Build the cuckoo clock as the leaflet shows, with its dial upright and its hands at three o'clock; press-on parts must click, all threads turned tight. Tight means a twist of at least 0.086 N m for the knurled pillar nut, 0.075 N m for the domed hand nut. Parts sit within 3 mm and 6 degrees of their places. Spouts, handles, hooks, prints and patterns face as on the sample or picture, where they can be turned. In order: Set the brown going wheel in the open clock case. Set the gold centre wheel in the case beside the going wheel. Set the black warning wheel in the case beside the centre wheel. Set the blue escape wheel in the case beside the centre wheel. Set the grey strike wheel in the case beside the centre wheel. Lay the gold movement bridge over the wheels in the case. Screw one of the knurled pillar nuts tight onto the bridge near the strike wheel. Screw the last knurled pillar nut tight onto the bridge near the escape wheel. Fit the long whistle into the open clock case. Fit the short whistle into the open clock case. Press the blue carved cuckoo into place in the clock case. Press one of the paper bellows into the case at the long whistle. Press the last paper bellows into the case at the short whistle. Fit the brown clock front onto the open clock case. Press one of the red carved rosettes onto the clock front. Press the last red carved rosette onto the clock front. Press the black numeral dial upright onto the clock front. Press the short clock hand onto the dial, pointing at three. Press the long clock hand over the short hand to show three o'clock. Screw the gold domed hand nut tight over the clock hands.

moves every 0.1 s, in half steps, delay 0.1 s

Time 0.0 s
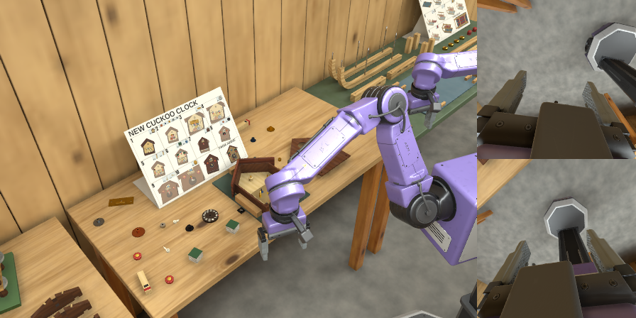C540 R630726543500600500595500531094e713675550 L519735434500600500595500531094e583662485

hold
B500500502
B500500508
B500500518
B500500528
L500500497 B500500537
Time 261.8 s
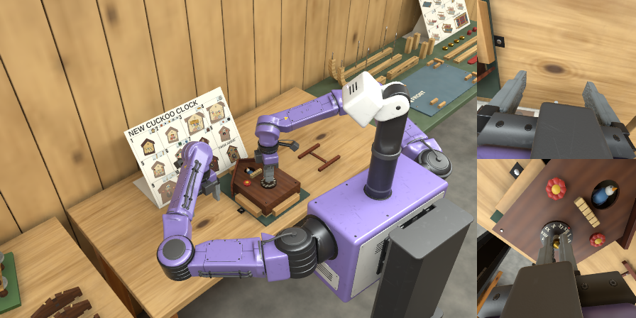C540 R515776547500600501484499599012e597704558 L461771511500600501425500434094e453732428

hold
R500500500500500500510
R500500500500500500508
hold
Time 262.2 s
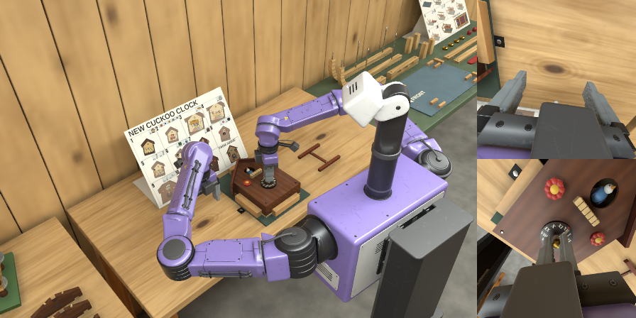C540 R515776547500600501486499599023e597705558 L461771511500600501425500434094e453732428

hold
R500498500500492500500
R500498500500452500500
R500498500500406500500
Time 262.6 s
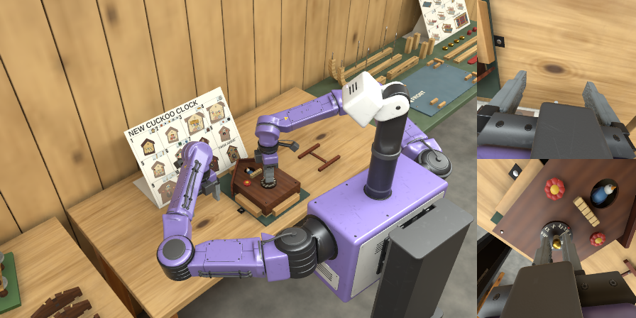C540 R515776547500600501484499599020e597705558 L461771511500600501425500434094e453732428

R500500500500366500500
R500500500500346500500
R500500500500338500500
R500500500500336500500
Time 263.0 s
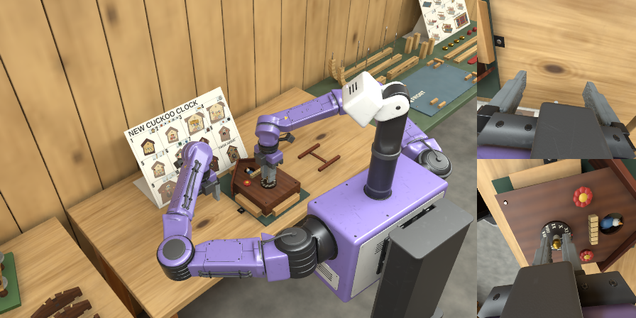C540 R515776547499600500428499569020e597704557 L461771511500600501425500434094e453732428

R500500500500336500500
R500500500500336500500
R500500500500336500500
R500500500500334500500
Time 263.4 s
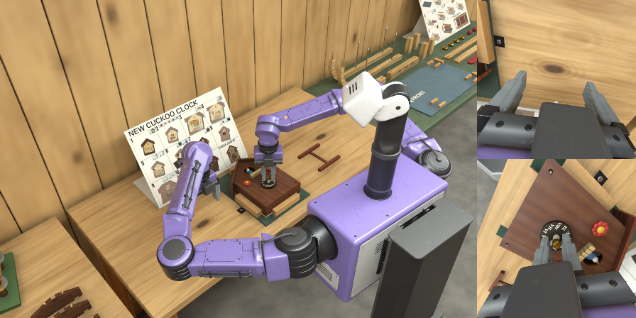C540 R515776547500600500400500491020e597703557 L461771511500600501425500434094e453732428

R500500500500334500500
R500500500500334500500
R500500500500334500500
R503500500500336500500
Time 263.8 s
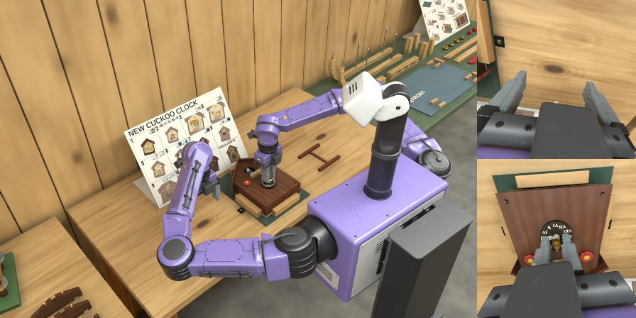C540 R515776547500600500441500419020e596703557 L461771511500600501425500434094e453732428

R503500500500336500500
R503500500500336500500
R500500500500334500500
R500500500500334500500
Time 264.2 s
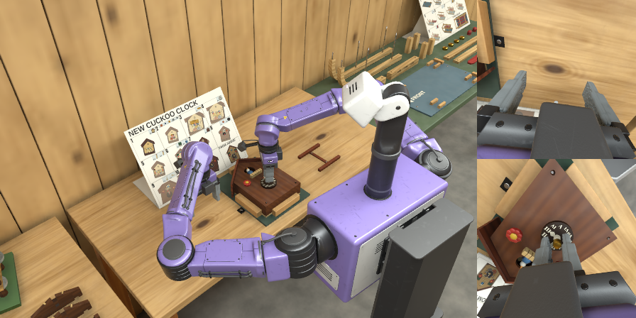C540 R515776547500600500523500403020e596702557 L461771511500600501425500434094e453732428

R500500500499334499500
R500500500499336499500
R500500500500336500500
R500498500500342500500
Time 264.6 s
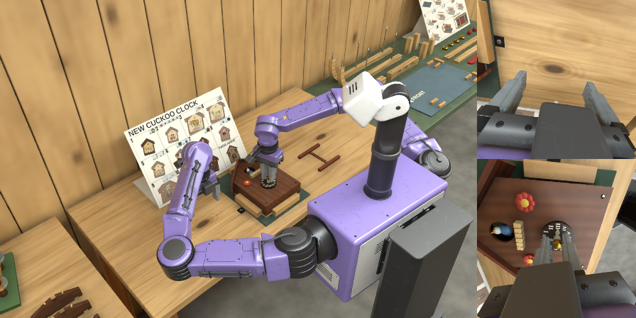C540 R515776547501600500589499453020e596702556 L461771511500600501425500434094e453732428

R500498500500382500500
R500498500500428500479
hold
R500500500
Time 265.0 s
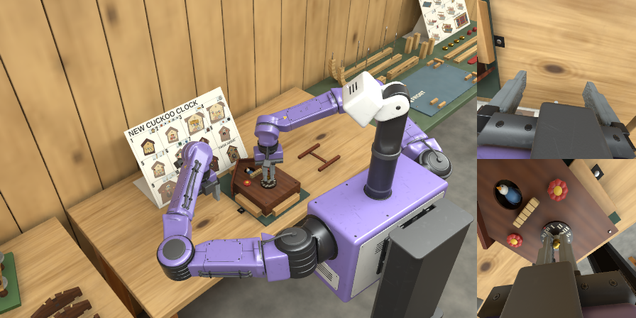C540 R515776547500600501599500512013e596701556 L461771511500600501425500434094e453732428

hold
hold
hold
R500500500500548500500
R500500500500596500500
